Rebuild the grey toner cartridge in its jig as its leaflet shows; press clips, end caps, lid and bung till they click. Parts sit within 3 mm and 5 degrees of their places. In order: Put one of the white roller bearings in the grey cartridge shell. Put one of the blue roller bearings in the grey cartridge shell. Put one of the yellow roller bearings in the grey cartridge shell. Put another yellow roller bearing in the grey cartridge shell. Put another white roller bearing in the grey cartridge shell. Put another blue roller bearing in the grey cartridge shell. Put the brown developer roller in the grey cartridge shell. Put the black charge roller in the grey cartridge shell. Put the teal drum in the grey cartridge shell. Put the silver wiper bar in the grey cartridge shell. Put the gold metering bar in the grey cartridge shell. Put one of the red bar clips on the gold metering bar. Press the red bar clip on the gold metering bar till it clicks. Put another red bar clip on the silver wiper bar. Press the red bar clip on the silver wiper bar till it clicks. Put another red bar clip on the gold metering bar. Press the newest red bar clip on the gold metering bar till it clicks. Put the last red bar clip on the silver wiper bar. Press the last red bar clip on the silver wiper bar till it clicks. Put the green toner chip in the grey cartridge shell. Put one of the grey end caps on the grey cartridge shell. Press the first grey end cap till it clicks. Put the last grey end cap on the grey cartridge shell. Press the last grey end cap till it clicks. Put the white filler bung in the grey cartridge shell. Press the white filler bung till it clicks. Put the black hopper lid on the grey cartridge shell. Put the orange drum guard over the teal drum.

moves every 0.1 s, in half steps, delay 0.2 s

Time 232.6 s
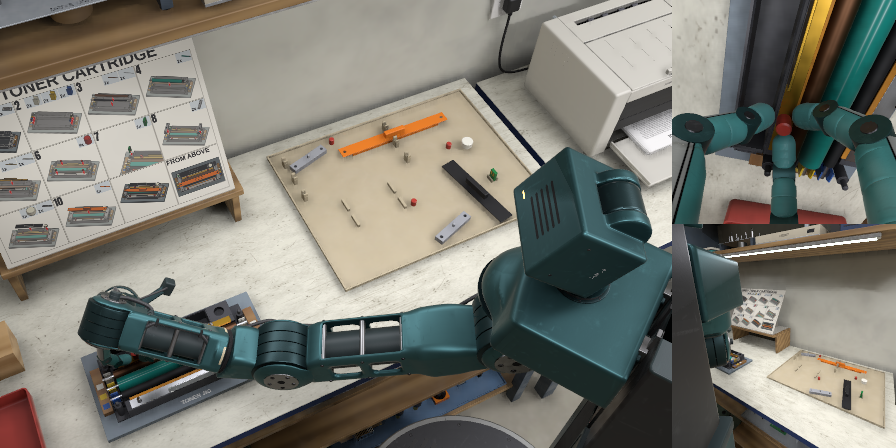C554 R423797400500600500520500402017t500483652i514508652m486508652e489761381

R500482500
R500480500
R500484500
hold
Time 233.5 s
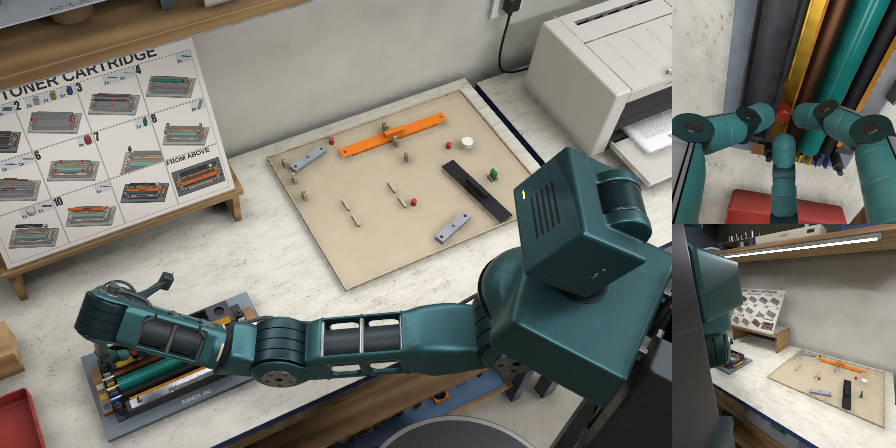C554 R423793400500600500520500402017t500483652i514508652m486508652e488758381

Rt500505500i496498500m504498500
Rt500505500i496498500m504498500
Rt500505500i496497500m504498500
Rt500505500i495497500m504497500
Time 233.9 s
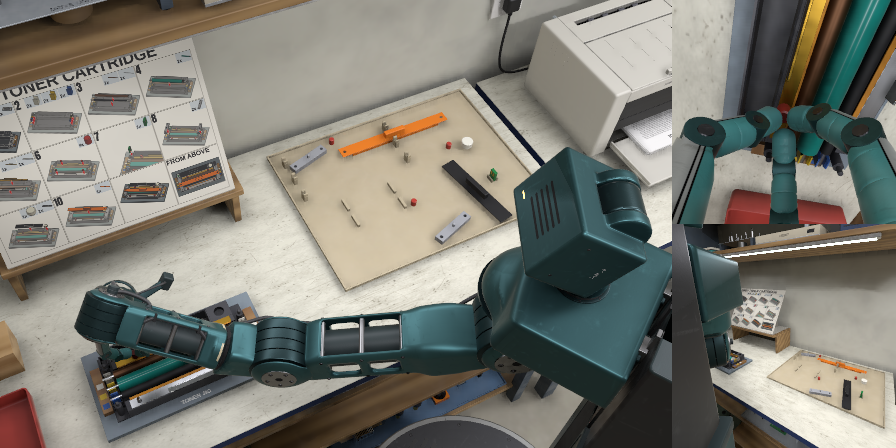C554 R423793400500600500520500402005t500490652i510506653m490506653e488758381

Rt500501499i499499499m501499499
Rt500510495i488493493m512493493
Rt500521487i475485481m525485481
R498504499t500530479i465480467m535480467
R498510499t500531476i463479463m536479464
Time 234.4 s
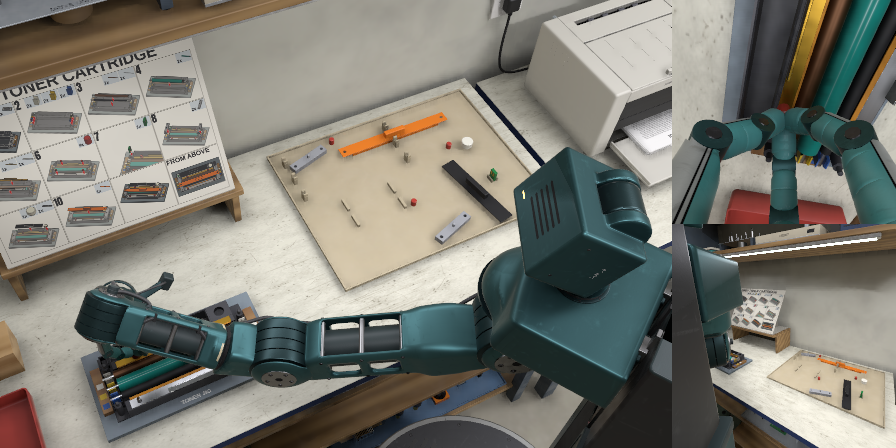C554 R423793400500600500520500402000t500493653i507504653m493504652e488758381

R500512500i464479464
R500512500t500531477
R500514500501498498500
Rt500528480i467481469m533481469
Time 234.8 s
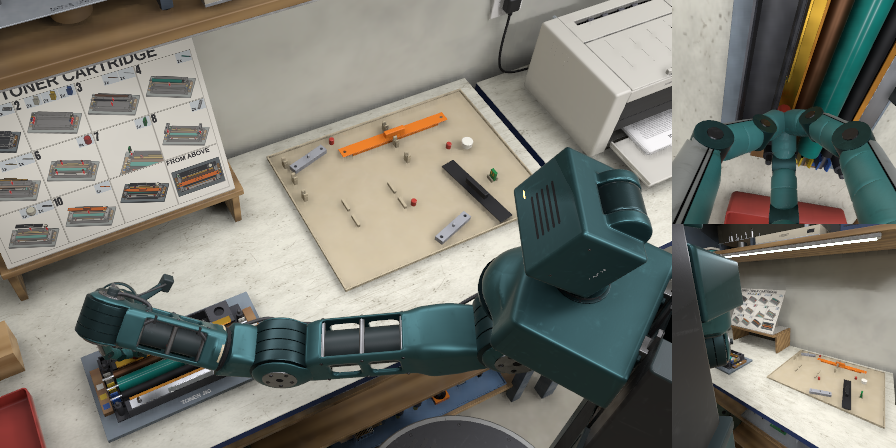C554 R423794400500600500520500402000t500494652i505503652m495503652e489759381

Rt500525484i471483475m529483475
Rt500521487i475485480m525485480
Rt500518490i479488485m521488485
R500510500t500515491i482490487m518489487
R500504500t500504496i493496494m507496494
R502500501t500491499i507504499m493504499
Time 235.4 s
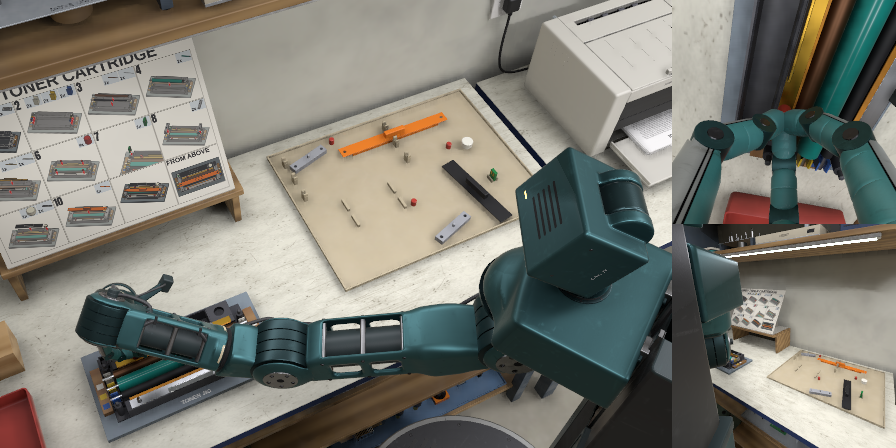C554 R423794400500600501521501402000t500494653i505503652m494503652e489759381

R502494501t500487500i512507501m489507501
R500490500t500488501
hold
Rm497502500
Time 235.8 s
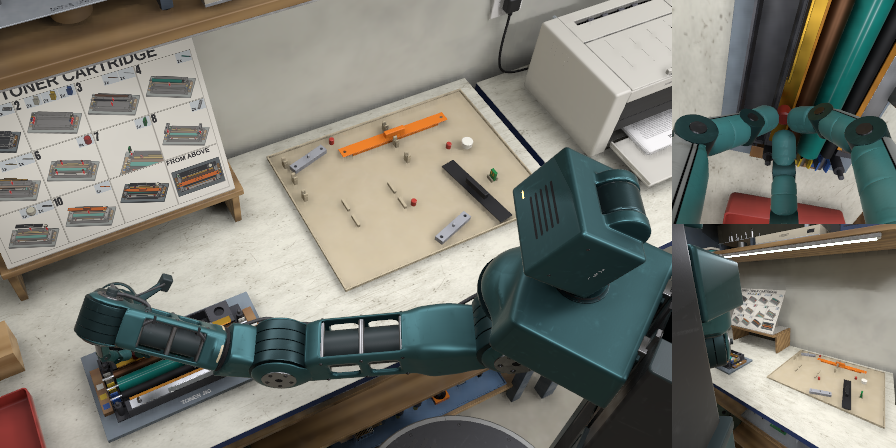C554 R423793400500600501521501402014t500484652i513507651m487508652e489759381

hold
hold
R509486509500502500500
R522470521
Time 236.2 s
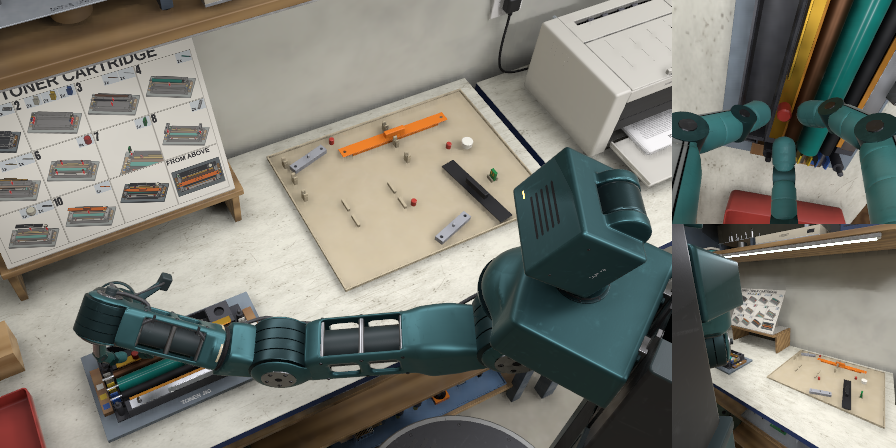C554 R423793400500600501521501402024t500480652i518510653m483510652e488758381

R547462541500504500500
R569462562502506501500
R570466588507502507500
R564472603513496512500
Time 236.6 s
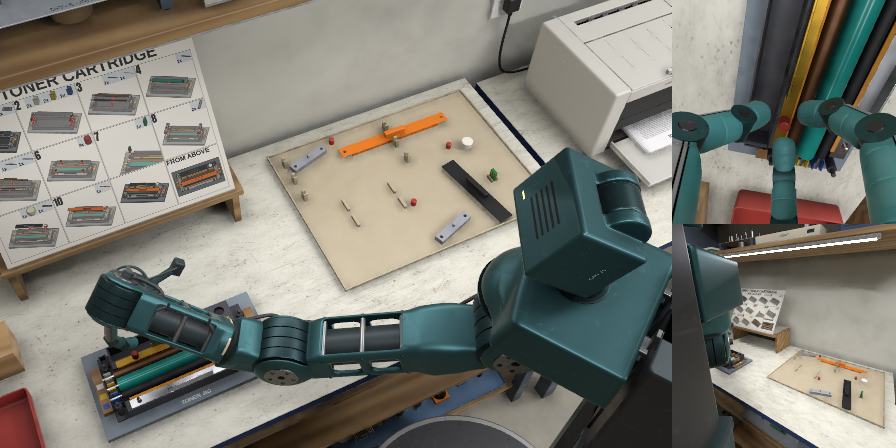C554 R428788404500600501519501402024t500480652i518510653m482510652e489761384

R567480608516498512500
R574484606516502509500
R579486599515504506500
R584486595515506503500
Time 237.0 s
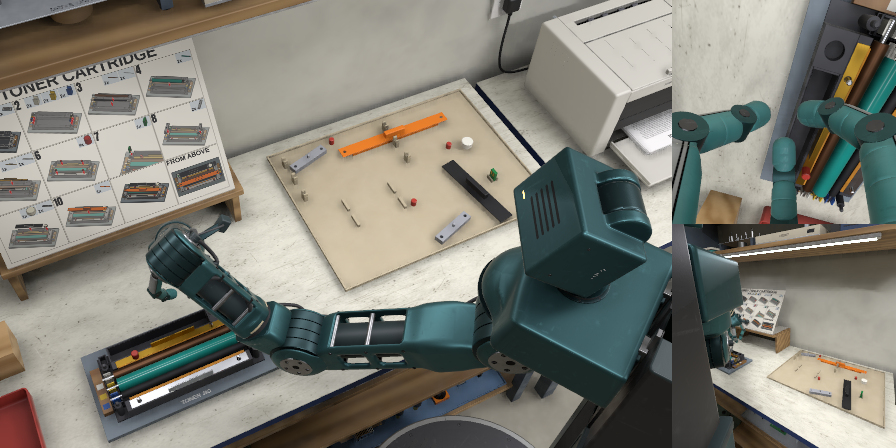C554 R445781427491599510518512402024t500480652i518510653m482510652e496774394

R589488592513508502500
R591488589512508501500
R594488585511510498500
R595490584510512497500
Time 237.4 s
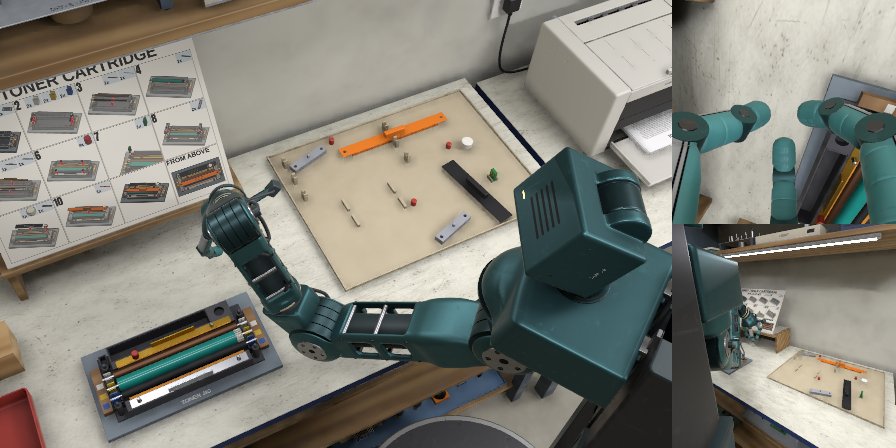C554 R464778447488597521513522403024t500480652i518510653m482510652e504782404

R596492582510512497500
R596494582507512497500
R597494580504512498500
R600498580502514497500
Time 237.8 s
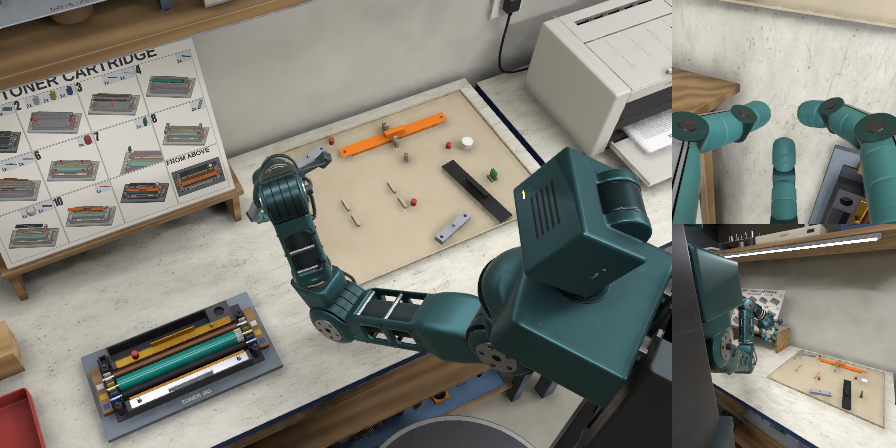C554 R485776465492596528506529404024t500480652i518510653m482510652e512786415

R600502580500514497500
R599504582497514498500
R599508582492514497500
R600512580488516499500
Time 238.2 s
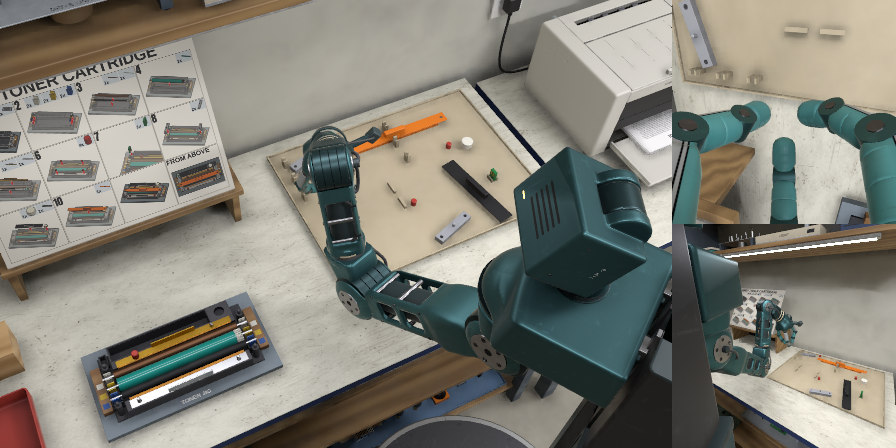C554 R507776482496596529497529404024t500480652i518510653m482510652e524787428

R601518578483516500500
R602522577478516499500
R606524572474516498500
R606524569471516499500
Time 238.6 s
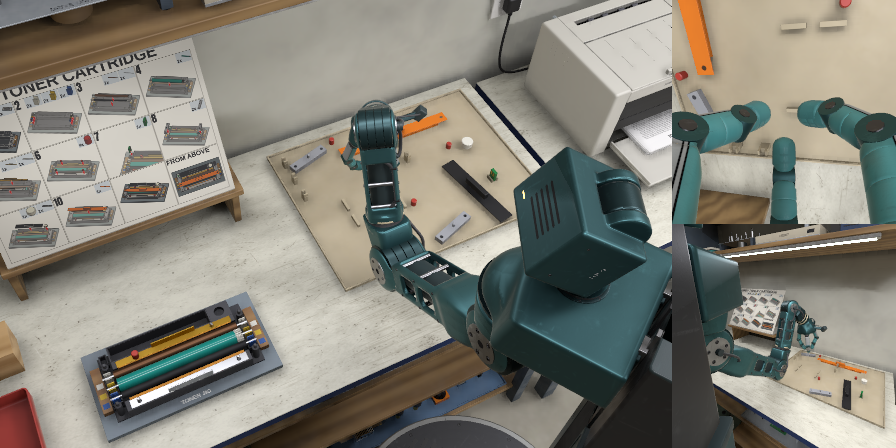C554 R529779498499598518486518403024t500480652i518510653m482510652e538785441

R597518578480514500500
R590514587490510500500
R584518593497508500500
R580524595502508501500
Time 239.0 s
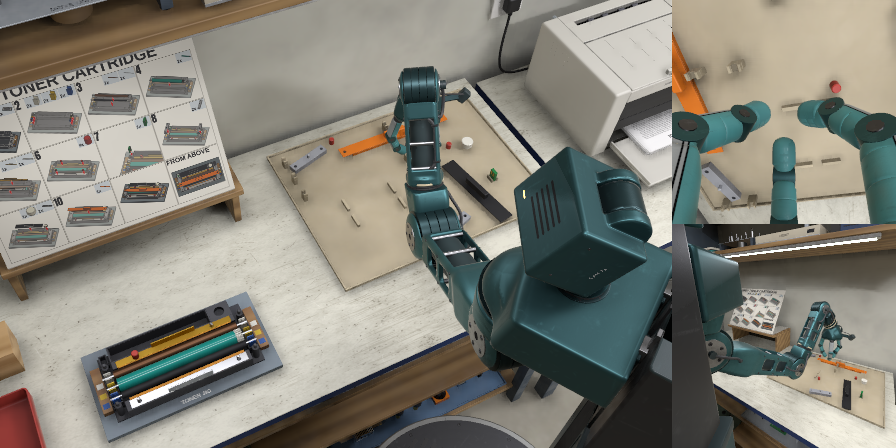C554 R551784513500600501476501403024t500480652i518510653m482510652e554777452

R573542587503506500500
R562556575503506500500
R539558548
R518548523506502499500
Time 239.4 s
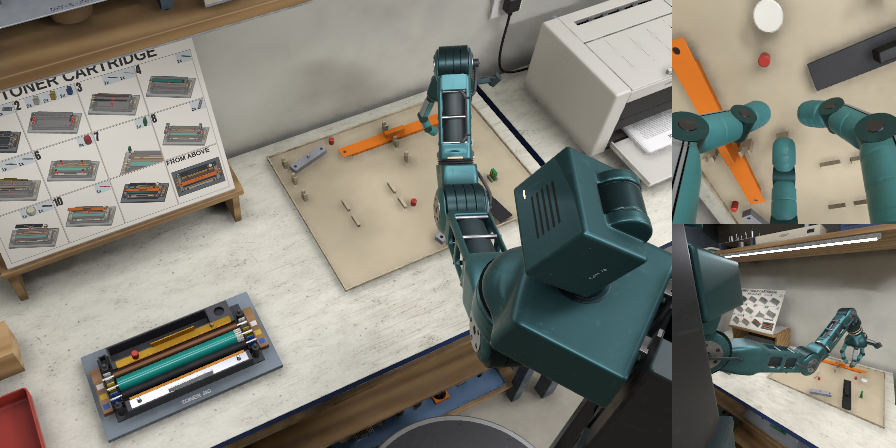C554 R568791532500600498471498404024t500479652i518510653m482510652e565768459

R503530507
hold
hold
R499500502500500500500
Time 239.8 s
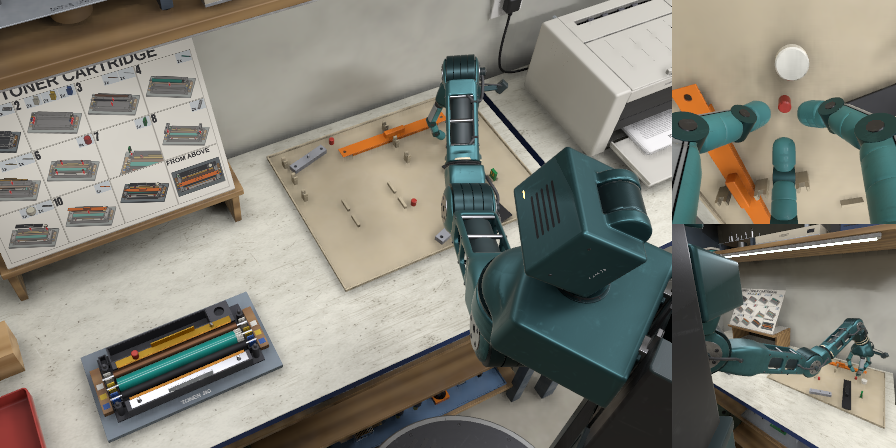C554 R573800536500600500469500405024t500479652i518510653m482510652e569768459

hold
hold
R500510497
R499522494
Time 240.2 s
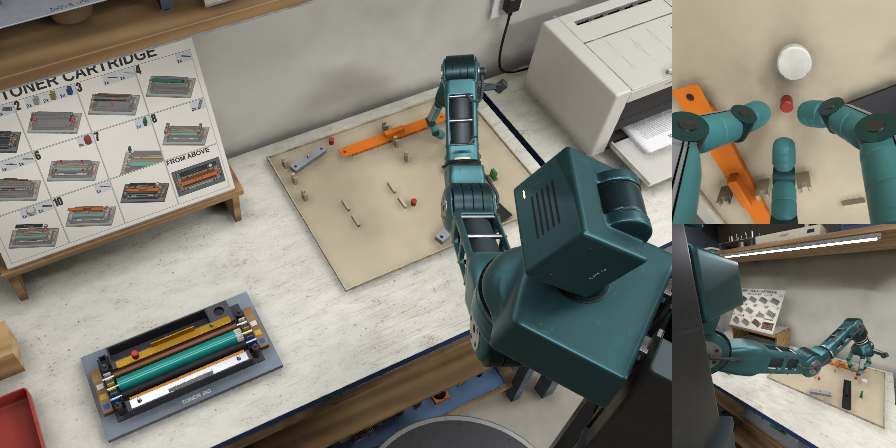C554 R572800537500600500469500405024t500479652i518510653m482510652e569767459

R501530496
R500528500
R500524500
R500516500
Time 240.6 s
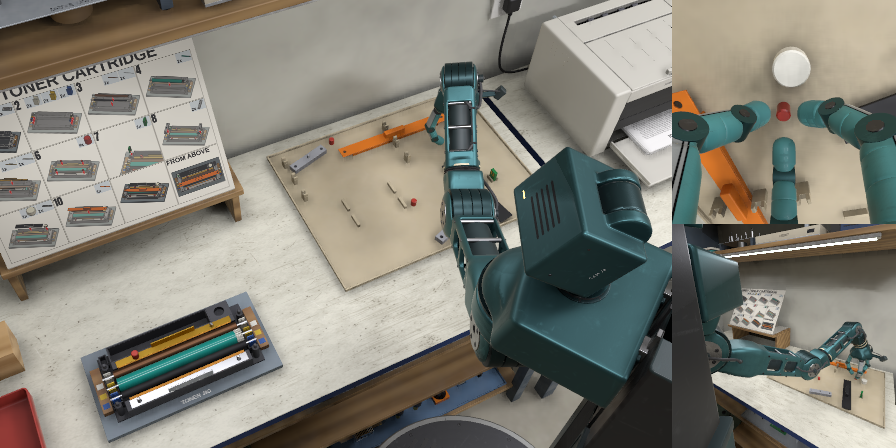C554 R572804536500600500469500405024t500479652i518510653m482510652e569770458

R500508500
hold
hold
hold
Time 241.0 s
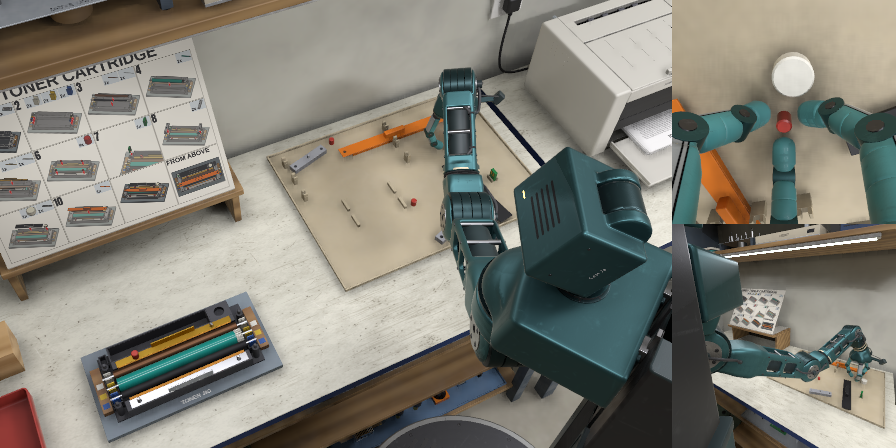C554 R572807536500600500469500405024t500479652i518510653m482510652e569772457

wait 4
Rt500505500i495497500m504498500
hold
Rt500505500i495497500m504498500
Rt500504500i496498500m504498500
Rt500503498i495497497m504498498
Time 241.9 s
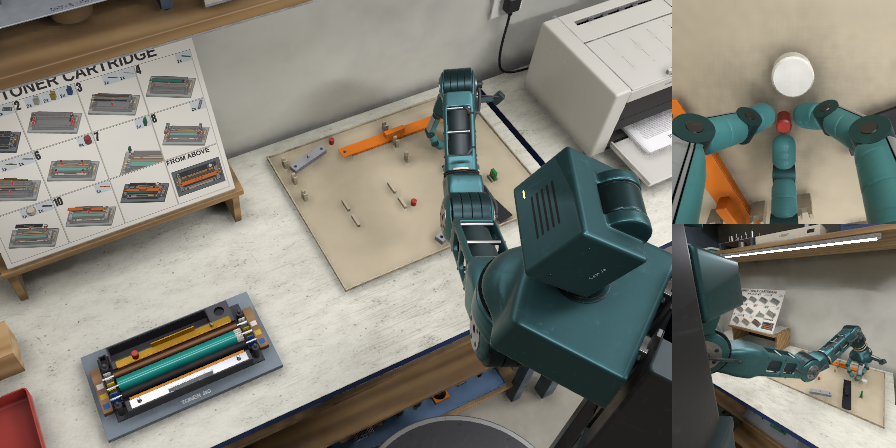C554 R572807536500600500469500405016t500484652i514508653m485509652e569772457

Rt500513494i483490490m516491491
Rt500502499i497498498m502499499
Rt500509497i489494495m510494495
Rt500516491i480489487m520488487
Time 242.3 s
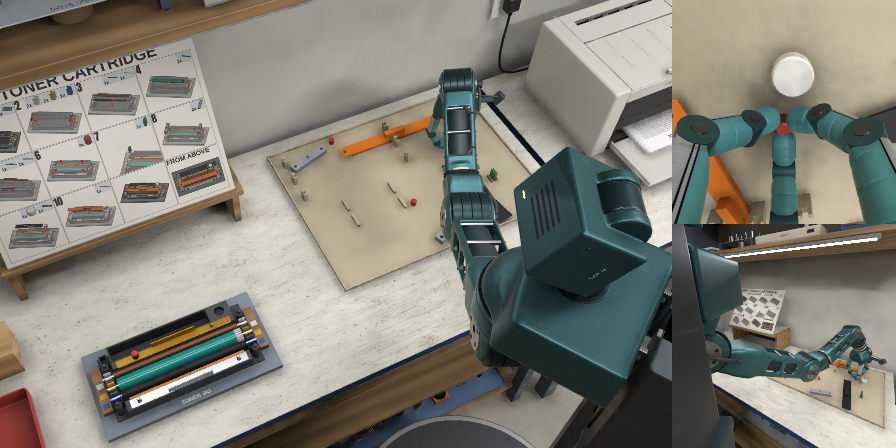C554 R572807536500600500469500405007t500488651i509505651m489506651e569772457

Rt500515492i482490488m518489488
Rt500512493i485491490m515491490
Rt500510494i487492492m513492492
Rt500510495i488493493m512493493
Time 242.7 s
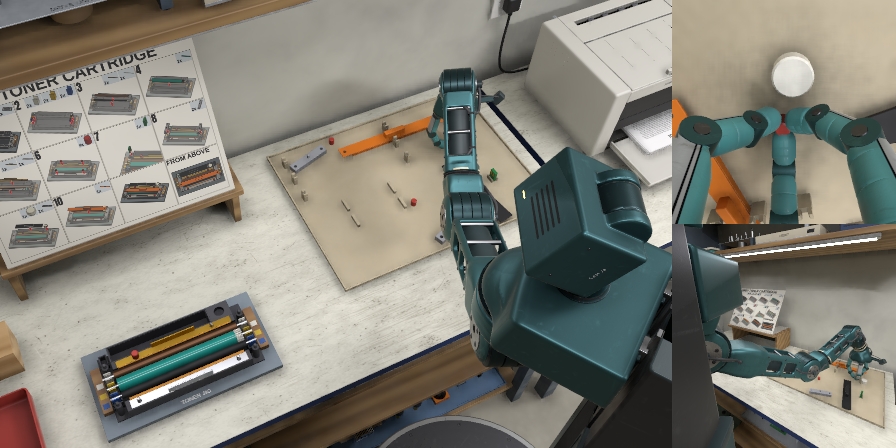C554 R572807536500600500469500405006t500488651i509505651m490506651e569772457

R501492498t500509496i489494494m511493494
R501480498t500510495m511493493
R500456497m511493493
R495428494t500509496i490494494m510493494
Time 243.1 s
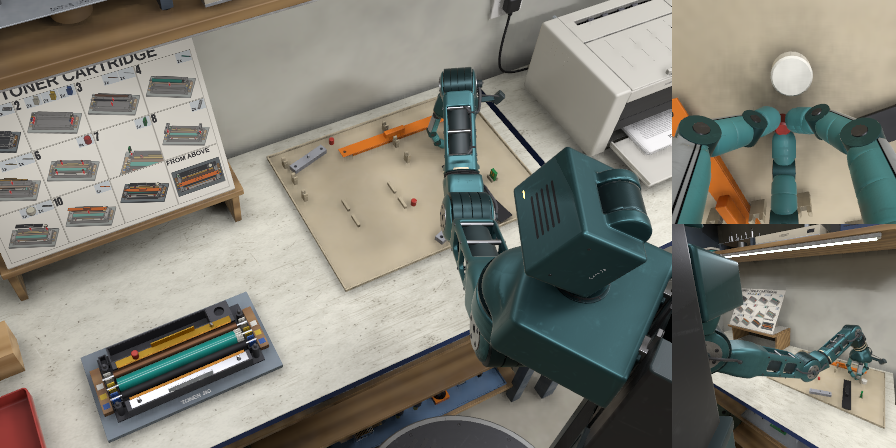C554 R573806536500600500469500405006t500488652i509505652m489506651e569772457

R482414477m510493494
R465412453500496500500t500508496m509494495
R447428430498494499500t500509495m510493494
R435452413498492499500m511493494
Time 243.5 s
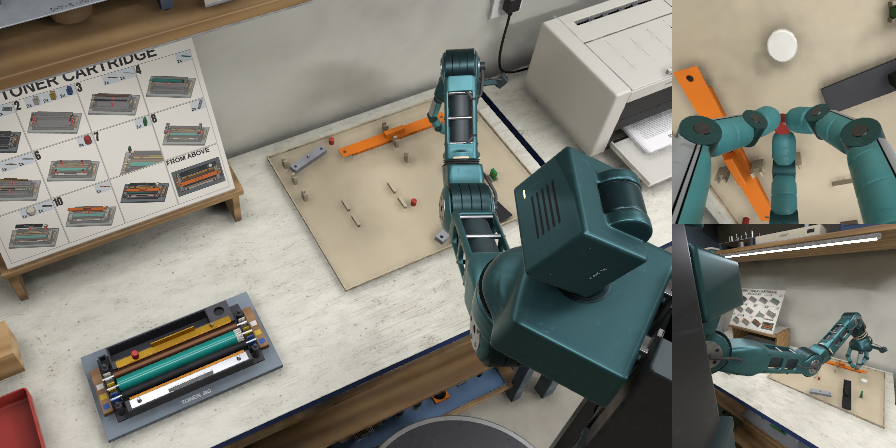C554 R570791532500600501469501405006t500488652i509505652m489506651e568768459

R423474405497490500500t500510495i489493493m512492493
R419490404497490500500i488492492m512491492
R412492414506486499500t500511494m513491492
R399486432518482499500m513491492
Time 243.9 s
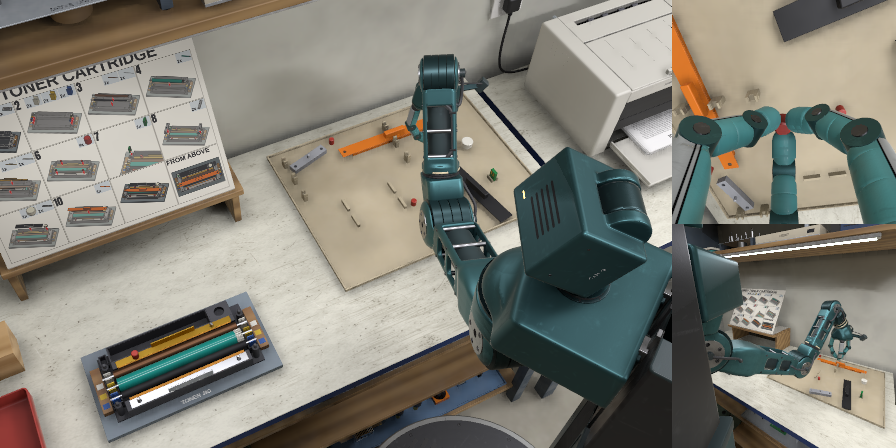C554 R555781515500600501475501403006t500488652i509505652m489506651e559773455

R391480443524478500500i488492492m513491492
R388478443524478500500i487492492m514491491
R393478440520480500500t500512494m514490491
R395482436516480502500t500508496i491494495m509493494
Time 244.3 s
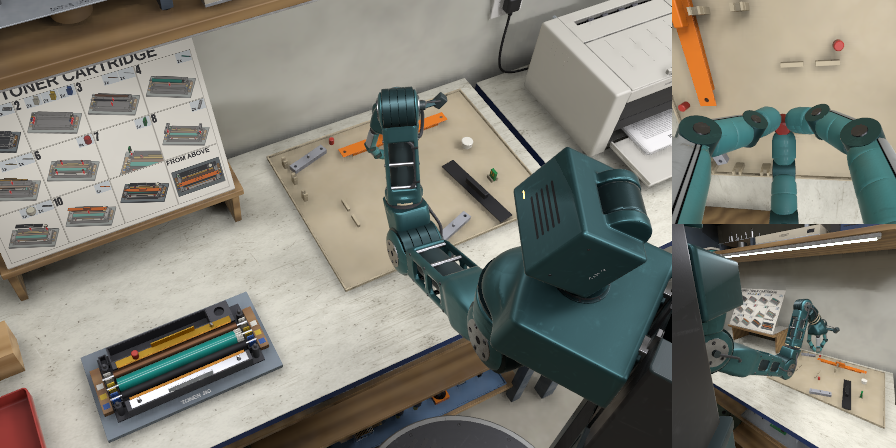C554 R533778501500599516489516402006t500488651i509505651m489506651e545781447

R396484432510478503500i491494495m509493494
R398486429509478501500i491494495m509493494
R401488426506480502500m509493494
R402490424503480502500m509493494
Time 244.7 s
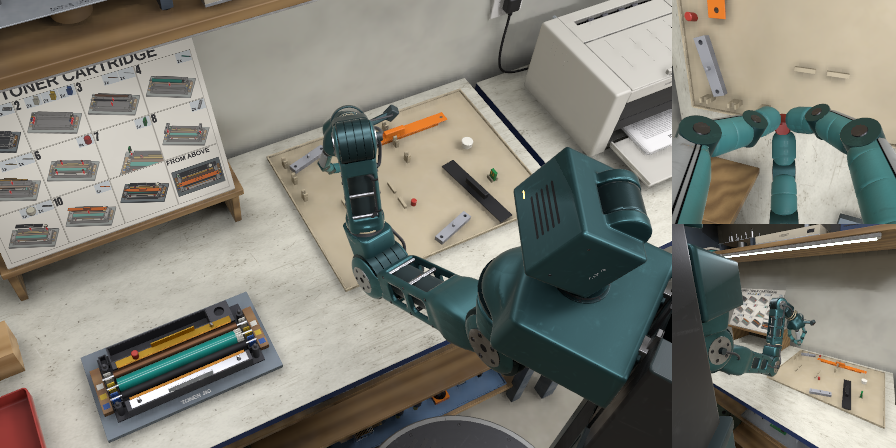C554 R510774488496596527504527404007t500488652i509505652m489506651e530784437

R404492421502478501500m509493494
R408496419500476500500m509492494
R409498417497476500500i491494494m509492494
R412500414497476500500i490494494m510492494
